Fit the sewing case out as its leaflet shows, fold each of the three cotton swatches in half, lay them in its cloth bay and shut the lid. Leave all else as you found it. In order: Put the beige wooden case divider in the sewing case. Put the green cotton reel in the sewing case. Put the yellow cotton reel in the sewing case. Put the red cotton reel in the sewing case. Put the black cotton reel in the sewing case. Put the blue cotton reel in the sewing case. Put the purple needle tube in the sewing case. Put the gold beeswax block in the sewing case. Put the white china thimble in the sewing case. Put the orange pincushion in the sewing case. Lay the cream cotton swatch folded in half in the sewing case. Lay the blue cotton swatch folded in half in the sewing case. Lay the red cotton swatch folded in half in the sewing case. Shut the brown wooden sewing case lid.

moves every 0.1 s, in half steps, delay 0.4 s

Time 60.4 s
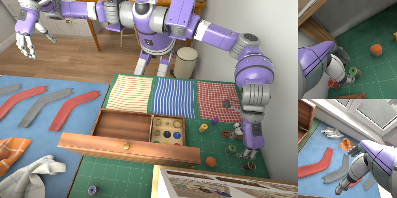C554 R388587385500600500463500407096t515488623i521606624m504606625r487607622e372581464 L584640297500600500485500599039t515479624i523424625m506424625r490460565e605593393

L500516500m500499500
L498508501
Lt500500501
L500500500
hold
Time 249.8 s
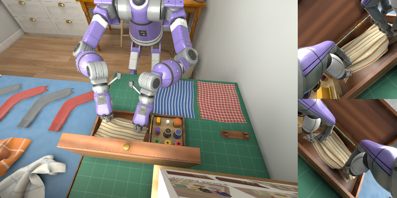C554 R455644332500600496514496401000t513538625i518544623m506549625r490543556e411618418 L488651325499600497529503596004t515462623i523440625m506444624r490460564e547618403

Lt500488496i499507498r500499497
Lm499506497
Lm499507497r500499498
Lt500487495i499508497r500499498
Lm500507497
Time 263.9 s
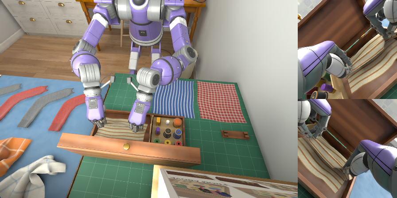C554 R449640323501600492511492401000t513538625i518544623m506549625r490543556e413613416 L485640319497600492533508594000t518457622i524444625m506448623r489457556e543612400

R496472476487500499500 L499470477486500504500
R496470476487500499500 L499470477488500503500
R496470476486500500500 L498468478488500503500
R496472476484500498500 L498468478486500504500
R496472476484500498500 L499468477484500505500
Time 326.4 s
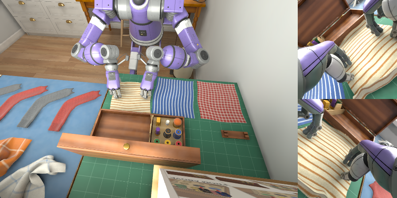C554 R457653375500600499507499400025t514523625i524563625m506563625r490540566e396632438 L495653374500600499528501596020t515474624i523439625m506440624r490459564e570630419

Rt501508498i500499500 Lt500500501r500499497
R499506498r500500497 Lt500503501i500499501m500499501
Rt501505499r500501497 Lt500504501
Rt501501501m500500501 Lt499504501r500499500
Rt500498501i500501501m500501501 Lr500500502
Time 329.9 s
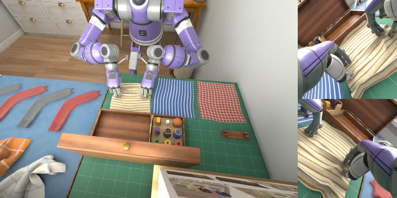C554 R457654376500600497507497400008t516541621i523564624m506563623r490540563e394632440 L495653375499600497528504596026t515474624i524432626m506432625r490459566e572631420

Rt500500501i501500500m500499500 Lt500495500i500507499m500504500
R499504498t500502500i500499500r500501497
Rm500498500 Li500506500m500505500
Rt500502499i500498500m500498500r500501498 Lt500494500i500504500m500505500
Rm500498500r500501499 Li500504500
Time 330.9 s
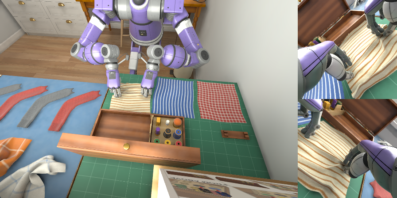C554 R457654376500600496507496400004t516542621i523562624m506561624r490542557e394632440 L495653376499600497528503596015t514472625i524442625m506440625r490459566e572630420

Li500506499m500505500
Rt500502500m500497500 Lt501493498i500506498m500505500
Lm500505500
Rt500503499i500498499 Lt501486497i499501500m500501499
Rm499497499 Lt501481496i499502500m500502498r500500498
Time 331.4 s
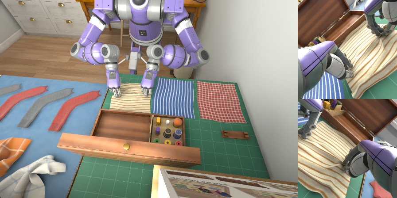C554 R457654376500600496507496400003t516543622i523561625m506561624r490543556e394632440 L495653376499600497528503596006t514470626i524450626m506448625r490459566e571630420

Ri500498500 Lt502479495i498503499m499502498r500500497
hold
R499504498 Lt501485495i499502499r500500497
Lr500500497
hold
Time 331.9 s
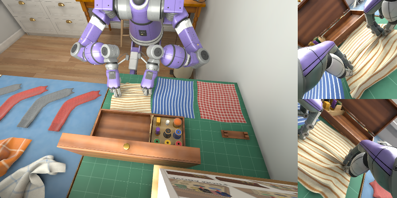C554 R457654376500600496507496400002t516544622i524560624m506560624r490543556e394632440 L495653376499600497528503596000t515464625i523454624m506451625r490459564e571630420

R498504497 Lr500500497
hold
Lr500499497
Rm500498500
Lr500499498
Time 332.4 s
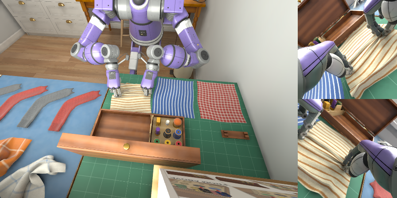C554 R457654376500600496507496400001t516543622i523559624m506559624r490543556e394632440 L495653376499600497528504596000t515462625i522456624m505451625r490459560e571631420

Lr500499499
Rt500503499m500498499 Lr500499499
Rt500504499i499498499m500497499 Lt502486495i500502499m500504498
Rt500505499 Lt502485495
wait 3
R499502498t500506498i500496499m500496499 L501500497t502486496i499500500m500503498
R499500498t500507498 L501494497t501494498i501493502m500496500r500501503
R497498499t500507497i500495499 L501484497t501507500i502483503m501486501r500503506
R498498501t500508497m500496498 L500476500t500515500i502478502m500482501r500501506
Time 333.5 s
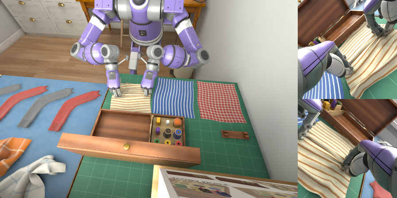C554 R457654376500600496507496400000t516544622i523560624m506558624r490543556e394632440 L495653376499600497528504596000t515462625i523456623m506451624r490457556e572631420

Rm500495498 L500482500t500516500m500484501r500501506
Lt500510500i500487499m500492500r500500505
Ri499495498 Li499495499
hold
R500498500
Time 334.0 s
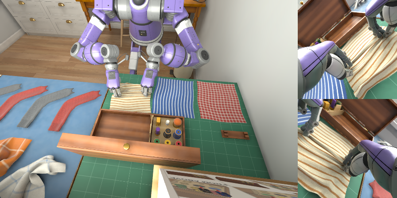C554 R456653376500600496507496400000t516544622i524559625m506557624r490543556e394632439 L495649375499600497528504596023t515472625i524436626m506433625r490459562e571629419

R502494499 L500498500
R501488497 L499494498
R501478497 L497488499500502500500
R502472499 L496486498502502499500
R503470498 L496484498503502501500
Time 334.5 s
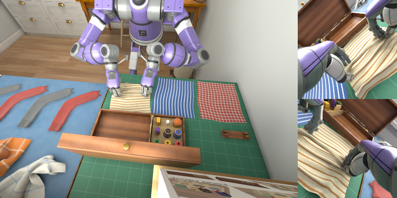C554 R457653376500600496506496400000t516544623i523559624m507557624r490543556e394632439 L495649375499600497528503596030t515476624i524431625m506431625r490460566e571629419

R503468498 L496484498503502501500e498486489
R502468499 L499482498500504500500
R500468500500498500500 L499484498
R500474500 L497486499502502499500
R500484500500498500500 L496490498
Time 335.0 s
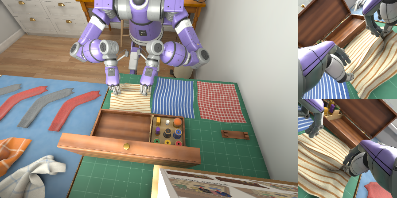C554 R457646375500600496507496400000t516544622i523559624m507557624r490543556e396629436 L494645375499600498530502595030t515476624i524431625m506431625r490460566e570627416

R501492502
hold
R502498499
hold
hold
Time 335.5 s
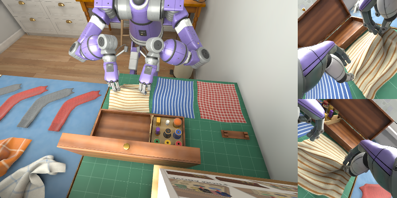C554 R457640375500600496508496400000t516544622i523559624m507557624r490543556e396627434 L494642374500600499531501595030t515476624i524431625m506431625r490460566e569625415

hold
R500494500 L500498500498500501500
R501488497500498500500 L499498498
R502480492 L498498497498502501500
R502478489497498499500 L495496496497502502500
R502476489 L496496498
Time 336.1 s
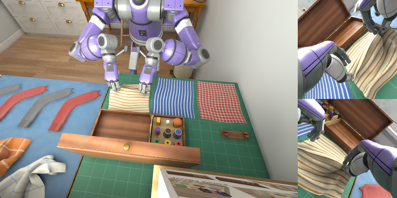C554 R457640375500600496508496400000t516544622i523559624m507557624r490543556e396627433 L494642374500600498531502595030t515476624i524431625m506431625r490460566e569625415

R501476487497498499500 L496496498496502500500
R499478484 L497496495
R500480481497500499500 L497496495496502500500
R500486486 L496496498
R501492490497500499500 L497498499498500501500
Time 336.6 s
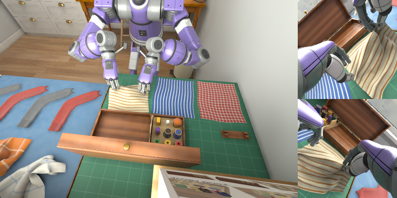C554 R458634372500600495510495401000t516544622i523559624m507557624r490543556e397624430 L493641374498600496533505594030t515476624i524431625m506431625r490460566e569625415

R500496496
R501498497
hold
R500500500
hold
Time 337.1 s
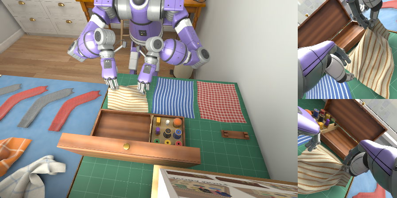C554 R458631369501600493510493401000t516544622i523559624m507557624r490543556e398623429 L492641373498600493533507594030t515476624i524431625m506431625r490460566e569625415

Rt501509497i499495499 Lt500497500m500501500
Rt501511496i499494499m499495498 L498500501498496501500t500498500
R500502500i499494498 L495502503494490502500t500493499i500502500m500503499r500500499
R500506500t501512495i499493498m499494497 L489504509489482502500t500497500m500503500r500501500
R499508503 L486508511488476503500t500497499i500501500m500501500r500501500
R499508503 L485512510486474504500t500501500r500500501
R499506503 L485518507487474501500t500499500i500501500m500501500
R501506502 L492524505491480501500t501493499i500504500m500504499r500499498
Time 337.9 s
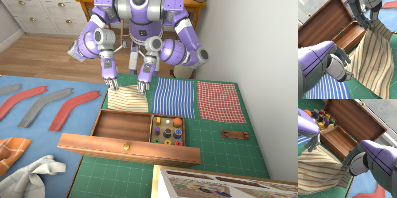C554 R458631369501600493510493401000t515544623i523558625m506557624r490543556e398623429 L491641373497599489526511596023t515471624i523432625m506433625r490460566e567627415

R501508502 L495528503496486500500t501486496i499507498m500507497r500500497
R501508502 L498528501t500502500i500501500m500500501r500500501
R499506503e494496502 L498526501r500500502
R501504502 L500520500m500496502e507502503
R501502502 L500516500
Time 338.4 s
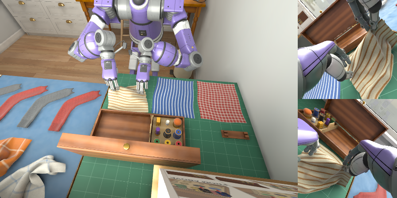C554 R458633370501600493510493401000t515544623i523558625m506557624r490543556e398624430 L488646375498598480507520598013t516465623i523436625m506437624r490459564e561633416

Lt500502501
hold
L500500500
hold
hold
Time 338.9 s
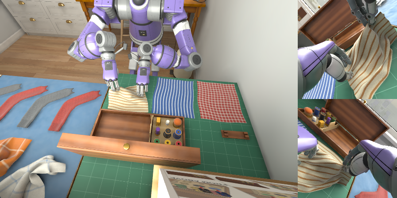C554 R458634370501600493510493401000t515544623i523558625m506557624r490543556e397624430 L488651375499598480506520598022t515471624i523435625m506434625r490460566e561634417

L500500500502500499500
L499502503506500498500
L500504504509500499500
L499506503510500501500
L501506502
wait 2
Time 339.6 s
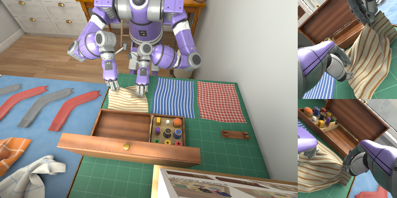C554 R458634370501600493510493401000t515544623i523558625m506557624r490543556e397624430 L488651376499599483506517598022t515472625i523435625m506434625r490460566e561634417

hold
Lt500495500i500503500m500504500
Lt500494500i500504500m500505500
Lt500494500i500504500m500505500
Lt500495500i500504500m500506500
Lt500495500i500504500m500506500
Lt500495500i500504500m500506500
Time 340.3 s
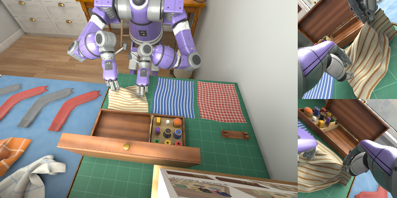C554 R458634370501600493510493401000t515544623i523558625m506557624r490543556e397624430 L488652376499599486506514599019t515470625i523436625m506436626r490460566e561634417

Lt500495500i500505500m500506500
Lt500495500i500505500m500506500
Lt500494500i500505500m500506500
Lt500494500i500505500m500506500
Lt500494499i500505500m500505499
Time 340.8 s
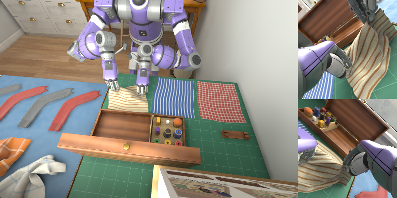C554 R458634370501600493510493401000t515544623i523558625m506557624r490543556e397624430 L488652376499599486506514599003t515462625i524442625m506445626r490460566e561634417

Li500506499
Lt499492498i499502499m499505498
Lt500487496i498504498m499506497r500500498
Lt501481494i498506497m499508495r500500497
Lt501479493i498507497m499509495
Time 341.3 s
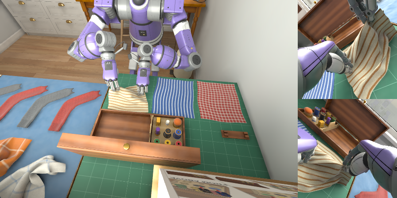C554 R458634370501600493510493401000t515544623i523558625m506557624r490543556e397624430 L488652376499599486506514599000t516458626i524448626m507451627r490460566e561634417

Lr500500497
Lr500500497
hold
Lr500500497
hold
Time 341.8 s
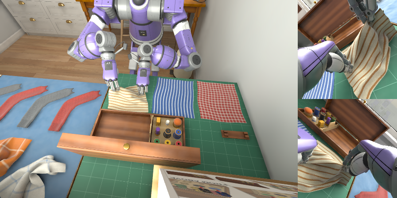C554 R458634370501600493510493401000t515544623i523558625m506557624r490543556e397624430 L488652376499599486506514599000t516457626i524451625m507453626r490459564e561634417

L499498498r500499497
L502494496502502499500r500499497
L504486495502506499500
L507478493500510500500r500499498
L506474491498512501500r500499499
L506474491500512500500t499496499i500499500m499499499
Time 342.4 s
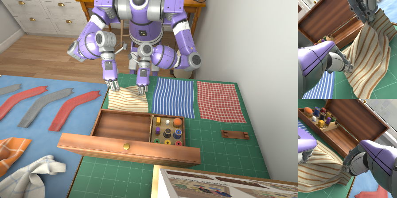C554 R458634370501600493510493401000t515544623i523558625m506557624r490543556e397624430 L488652376499599486506514599000t516457626i523451625m507453626r490459558e561634417

L505478492500512500500t499499498m499497499r500501504
L503484493500510500500r500502506
L504490495500506500500t500498498r500502507
L502494499t500495498i500500499m500500499r500501505
L500498500m500501500r500500502
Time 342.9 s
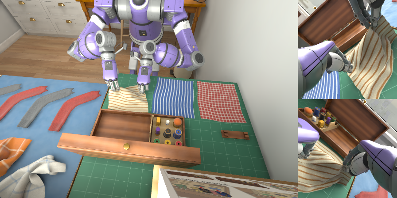C554 R458634370501600493510493401000t515544623i523558625m506557624r490543556e397624430 L490646374498599486515514598000t516458626i523451625m507452626r490458556e564630415

Lm500501500
hold
hold
Lt500495499i501499500
hold
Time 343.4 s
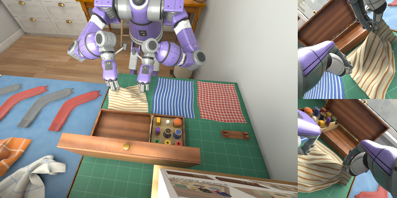C554 R458634370501600493510493401000t515544623i523558625m506557624r490543556e397624430 L490644373498599486519514597000t515459625i523452625m506450625r490460564e565629415

Lt500496499i501498500
Lt500497499m500499500r500500501
hold
Lm501500500
Lm500501500r500500501
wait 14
L498500501503498501500i501497501
L498502501504496500500t500500499i501494501m500496500
L497504502506494498500t500508499i502486502m500489500
L497508502506492498500t500514500i502484501m500487501r500500501
L495510503507490500500i501484500m500487500
L496514505509490499500t500508500i499490498
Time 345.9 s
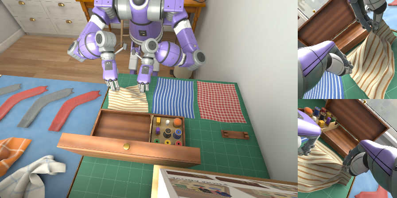C554 R458634370501600493510493401000t515544623i523558625m506557624r490543556e397624430 L490644373498599488518512598000t515460625i524451625m506450625r490460565e564630415

L498518504509490499500i499495499
L498522504508490497500e490502499
L498526501506494498500
L498526501504496500500
R500502500 L500524500
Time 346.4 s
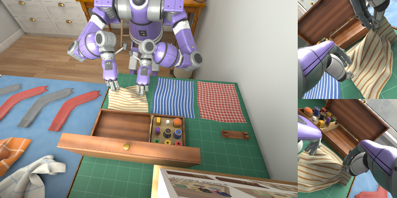C554 R458634370501600493510493401000t515544623i523558625m506557624r490543556e397624430 L489647374499600495510505599025t515473625i524433626m506434625r490460566e560631414

L500516500
hold
hold
Lt501500500
hold
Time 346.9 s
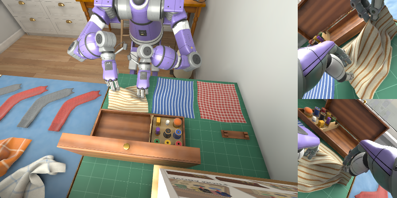C554 R458634370501600493510493401000t515544623i523558625m506557624r490543556e397624430 L489653375500600498506502600025t515474624i524433626m506433625r490460566e560632415

Lt501502500i500498499m500497500
L501504497t501508500i500493499m500493500
L500504496t501509500
L500504496t500509500
L500504496t500508500
L500504496t501508501
L500504496
hold
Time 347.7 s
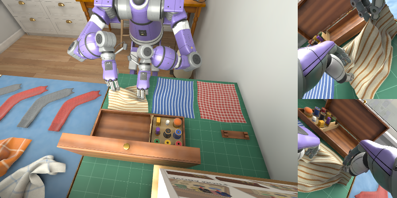C554 R458634370501600493510493401000t515544623i523558625m506557624r490543556e397624430 L489653374500600498506502600035t515477624i524427625m506427625r490460566e560632415

Lt501503501
Lt501494499i499502500m500503499r500500499
Lt501488499i499505500m500505499r500500497
L500504500500500500500t501485497i499506499m500507498
Lt501487498m500505499r500500497
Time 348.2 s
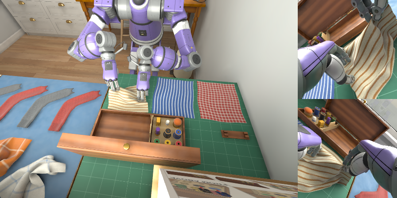C554 R458634370501600493510493401000t515544623i523558625m506557624r490543556e397624430 L489653373500600498506502600040t515482624i524426625m506427625r490460566e559632415

Li500504500m500504500r500500497
L499498503491500501500t500499501i500502501m500501501
L502494506481500500500t500503501i500500501r500500497
L500494504481500500500i500501500r500499497
Lt499506501i501498500m500497501r500500501
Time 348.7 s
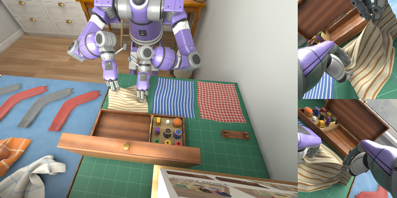C554 R458634370501600493510493401000t515544623i523558625m506557624r490543556e397624430 L489654373500600498506502600020t516468622i523432624m506434623r490460562e559632415

Lt499510501i501493500m500492501r500501506
Lr500501506
Lr500500505
Lt500505501
Lt500500501i500501500m500502500r500500501
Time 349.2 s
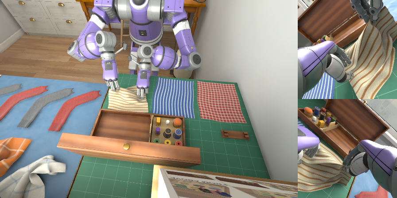C554 R458634370501600493510493401000t515544623i523558625m506557624r490543556e397624430 L489653373500599488506512599028t515474624i524431625m506431625r490460562e561633416

L500502504498500501500t500496501i500504501m500505500
L499502510496500500500t500495500i500504500m500505500
L500504512496500500500i500505500m500505500
L501504509496500500500t501498499i499502499m500501499
L500504504501500502500t501494499i499504500m500503499r500500498
L499504503509500499500t502488497i499506499m500506498r500500497
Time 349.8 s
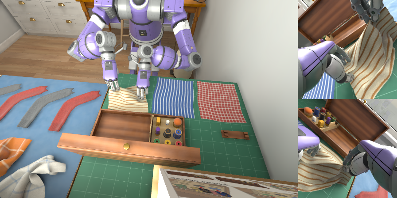C554 R458634370501600493510493401000t515544623i523558625m506557624r490543556e397624430 L489652374499599487506513599032t515476625i524428626m506430625r490460566e561633417

L499506498516500499500t502486496i499508498m500507498
L500506496521500499500m500506498r500500497
L501504497516500499500t499511503i501497501m500496502r500500502
Li501495502r500500503
Li501494502
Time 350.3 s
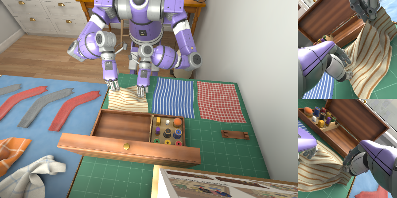C554 R458634370501600493510493401000t515544623i523558625m506557624r490543556e397624430 L489653376499599489506511599014t515465622i523435625m506436624r490460564e561634417

Lt499508502i501495502
Lt500503501i501498501m500500501
L499504498t500499501i500503500m500504500
L500504496t500498501i500505500
L500506493t500500501i500501500m500501500
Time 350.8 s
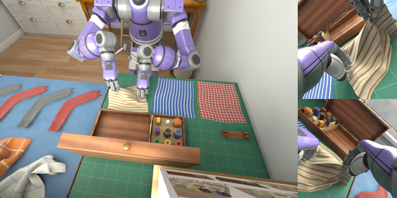C554 R458634370501600493510493401000t515544623i523558625m506557624r490543556e397624430 L489653375500600498506502600018t515468623i523435625m506435625r490460566e559633416

L499506491t501492498i499504499m500503499r500500499
L500506493t502483495i499507498m500506498r500500497
L500506493t502479493i499509497m500508497
Lr500500497
L502502499t501493497r500500497
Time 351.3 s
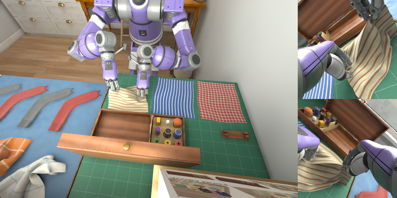C554 R458634370501600493510493401000t515544623i523558625m506557624r490543556e397624430 L488653374499600498506502600017t515470625i524438625m506438625r490460566e559633415

Lt500494498i499503499
Lt500495499r500500497
L500502500t500496499i499503500m500502500r500499497
Lt500495499
Lr500499498
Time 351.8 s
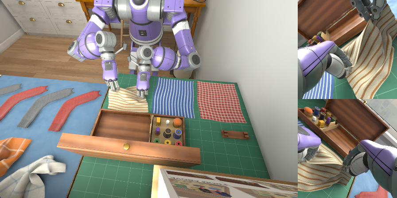C554 R458634370501600493510493401000t515544623i523558625m506557624r490543556e397624430 L489654373500600498506502600000t516458621i523443624m506444623r490460561e559633416

L501502497t501490496i500506498m499504498r500499498
L501500497m499505498
L501500497i499506498r500499499
Lt501490496r500499499
hold
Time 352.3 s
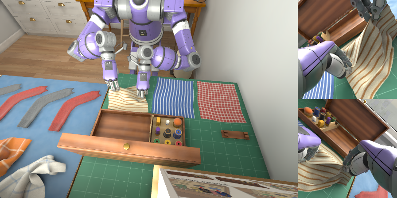C554 R458634370501600493510493401000t515544623i523558625m506557624r490543556e397624430 L488653373499600498506502600000t516458622i523444624m506444624r490459558e559633416

hold
Lt501489496
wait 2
L500492500500502500500m500504498
L501480497497504499500
L502470496496508500500
L506466494494510502500i499507498
L506466491494514502500
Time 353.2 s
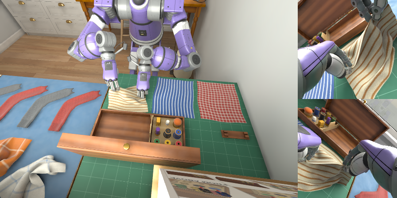C554 R458634370501600493510493401000t515544623i523558625m506557624r490543556e397624430 L489653373500600498506502600000t516458622i523444625m506445623r490457556e559633415

L506470491496514500500e519478492
L506480494497512499500m500505498
L504490495500508500500
L501496497
hold
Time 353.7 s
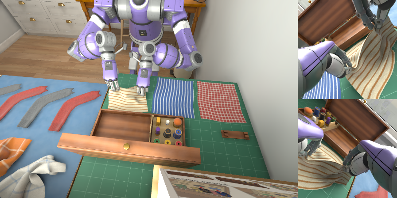C554 R458634370501600493510493401000t515544623i523558625m506557624r490543556e397624430 L490645371499600494515506599000t515457622i523445625m506445623r490457556e562629414

L500500500
hold
hold
hold
R499492498 L505490497497502499500
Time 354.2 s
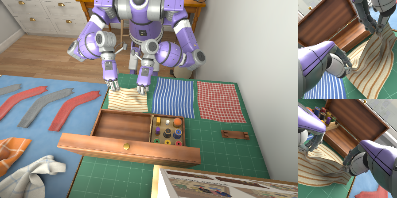C554 R458634370501600493510493401000t515544623i523558625m506557624r490543556e397624430 L490643370498600494520507598000t515457622i523445625m506446623r490457556e563627413

R498484494497502499500 L509476492497504499500
R499476491496502500500 L510464486498508501500
R497470488496502500500 L512456482497508502500
R497468485496502500500 L513452480496508500500
R497468485497502499500 L511452476496506500500
R496468483497502499500 L510452475
R497468481496502500500 L507452474498502501500
R497470481496502500500 L506454472497502502500
